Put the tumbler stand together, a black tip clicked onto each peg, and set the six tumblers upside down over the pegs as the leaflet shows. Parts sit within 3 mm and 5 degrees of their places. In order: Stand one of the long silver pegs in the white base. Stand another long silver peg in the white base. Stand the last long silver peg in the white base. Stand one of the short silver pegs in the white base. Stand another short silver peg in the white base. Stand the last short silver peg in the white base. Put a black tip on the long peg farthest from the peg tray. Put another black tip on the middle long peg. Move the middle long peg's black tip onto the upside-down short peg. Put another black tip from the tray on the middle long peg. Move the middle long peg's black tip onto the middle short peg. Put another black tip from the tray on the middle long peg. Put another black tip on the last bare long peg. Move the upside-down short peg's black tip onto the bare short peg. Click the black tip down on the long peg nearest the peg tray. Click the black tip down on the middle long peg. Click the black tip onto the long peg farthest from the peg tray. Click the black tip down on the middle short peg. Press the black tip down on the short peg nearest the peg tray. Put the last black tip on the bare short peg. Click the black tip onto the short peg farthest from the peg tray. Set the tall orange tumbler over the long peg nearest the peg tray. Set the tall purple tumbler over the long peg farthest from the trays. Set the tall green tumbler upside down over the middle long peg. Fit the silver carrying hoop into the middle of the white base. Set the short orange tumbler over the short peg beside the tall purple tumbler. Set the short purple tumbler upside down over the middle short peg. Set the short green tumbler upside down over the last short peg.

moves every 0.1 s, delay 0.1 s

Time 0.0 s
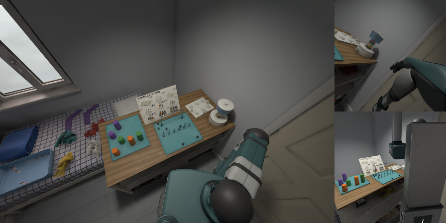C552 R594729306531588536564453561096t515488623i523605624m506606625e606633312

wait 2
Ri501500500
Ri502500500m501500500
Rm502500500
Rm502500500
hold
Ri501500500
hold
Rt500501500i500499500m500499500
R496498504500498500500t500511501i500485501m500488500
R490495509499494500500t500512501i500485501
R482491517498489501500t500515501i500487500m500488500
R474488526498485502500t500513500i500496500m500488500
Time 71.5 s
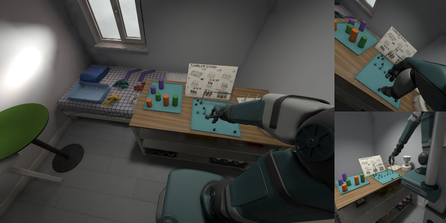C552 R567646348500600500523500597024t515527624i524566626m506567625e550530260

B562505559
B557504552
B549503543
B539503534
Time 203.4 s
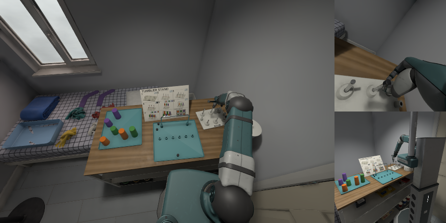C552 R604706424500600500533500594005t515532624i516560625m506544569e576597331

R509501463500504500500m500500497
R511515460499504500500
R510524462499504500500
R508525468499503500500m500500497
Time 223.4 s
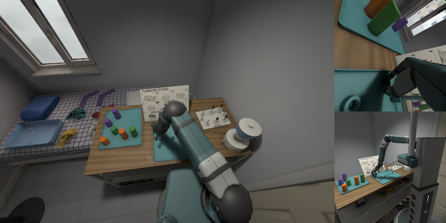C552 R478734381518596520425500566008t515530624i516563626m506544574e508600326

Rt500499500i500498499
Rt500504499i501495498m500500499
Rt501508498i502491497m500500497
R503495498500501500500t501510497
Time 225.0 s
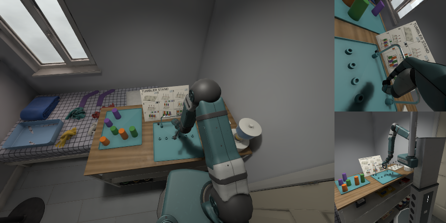C552 R525706372523596514449500586005t516531624i516560625m507544563e534568323

R555483510500513500500
R555483511500512499500
R555485515500512499500
R552491522500511499500
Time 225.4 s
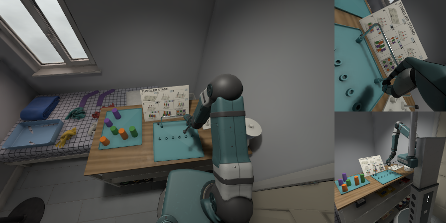C552 R544700376525596510464500593005t516531624i516560625m507544563e544564321

R547497531500510499500
R542501538500508500500
R538504542500507500500
R536506544501506499500
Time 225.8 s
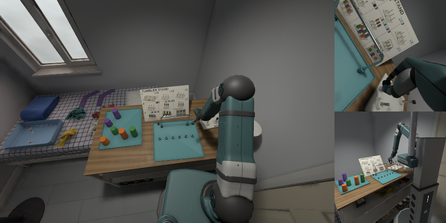C552 R563699389526596506477500597005t516531624i516560625m507544563e555566322

R534508545501505499500
R532508545501504499500
R530508543500504500500
R524507536500503500500
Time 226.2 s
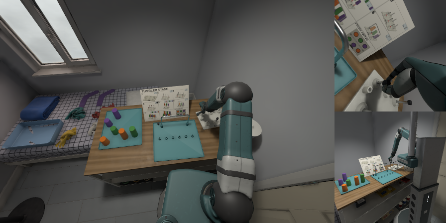C552 R577702408527596504484500599005t516532624i516560625m507544563e561577328

R517505526
R510503516
R505501508501500500500
R502501504501500500500
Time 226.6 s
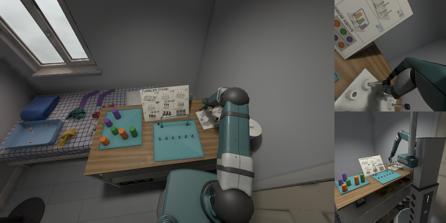C552 R584704418527596503486501599005t516532624i516560625m507544563e565587331

R501500502501500500500
R500500500
hold
hold
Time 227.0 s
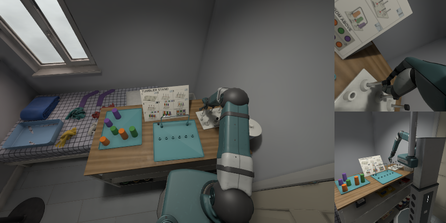C552 R584705419527596504487500599005t516532624i516560625m507544563e565587331

R499504502
R498508504
R498510503
R499509501
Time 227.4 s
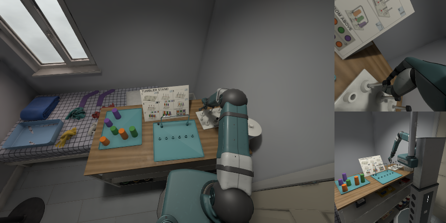C552 R583707420527596504486500599005t516532624i516560625m507544563e565589332

R500507500
R500505500
hold
hold
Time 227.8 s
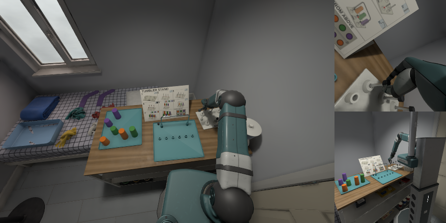C552 R583710420527596504486500599005t516532624i516560625m507544563e565592333

R500500500
hold
Rt500507498i501493498m500501500
Rt500502499i500498499m500501500
Rt500499500i500501500m500499500
Rt500497500i500503500m500499500
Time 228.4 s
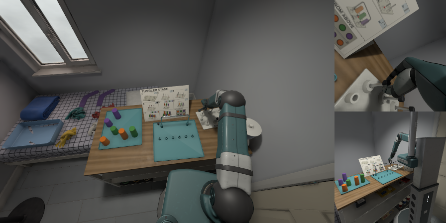C552 R583710420527596504486500599007t515530624i515561625m507545563e565592333

Rt500495500i500505500
Rt500494500i500507500m500501504
Rt500497500m500500504
Ri500503500m500500508
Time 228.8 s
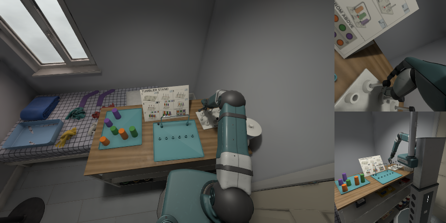C552 R583710420527596504486500599015t515526624i516567625m507544565e565592333

R500498500
R500490500m500500505
R502482499501500500500m500499503
R510479493504502499500m500500502
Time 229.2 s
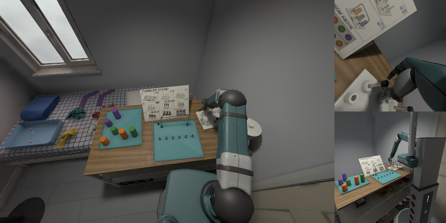C552 R583707420527596504486499599016t515525624i516568625m507544572e565590332

R520483487507503498500m500500502
R527498482510505497500
R530512481512506497500
R524517484510505497500
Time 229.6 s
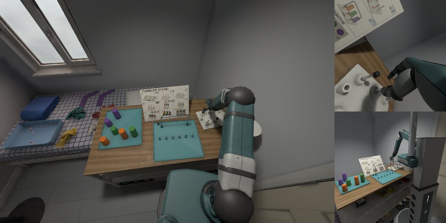C552 R592703415530594514492488599016t515525624i516568625m507543574e568584330

R515514490506503498500
R509509494
R505505497501501499500
hold
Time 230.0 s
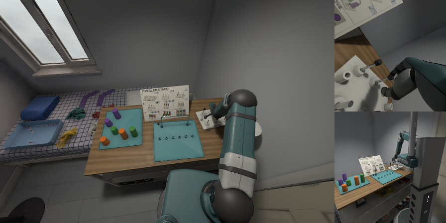C552 R598708411533592520495480598016t515525624i516568625m507543574e572587330

hold
R501500500
hold
R500502500
R500508500
R500514500
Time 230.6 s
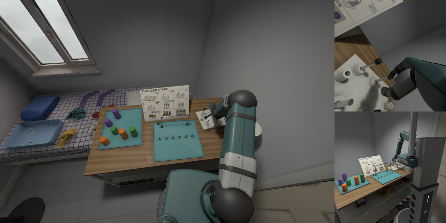C552 R599708411533592520495480598016t515525624i516568625m507543574e573588330

R501514501
R501512500
R500508500
R500505500
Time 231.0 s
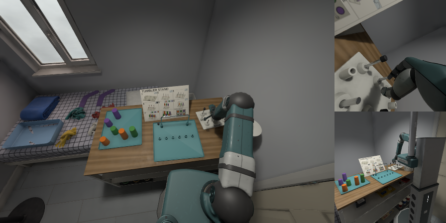C552 R599714411533592520495480598016t515525624i516568625m507543574e573594331

hold
hold
hold
R506494494499503502500
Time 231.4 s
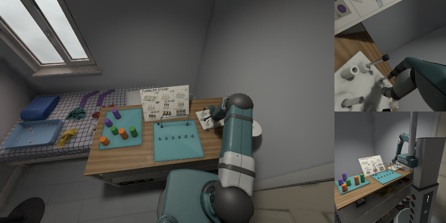C552 R599715411533592520495480598016t515525624i516568625m507543574e573594331

R513488489498506505500
R521485488498510508500
R527486489497513510500
R531489491496514511500
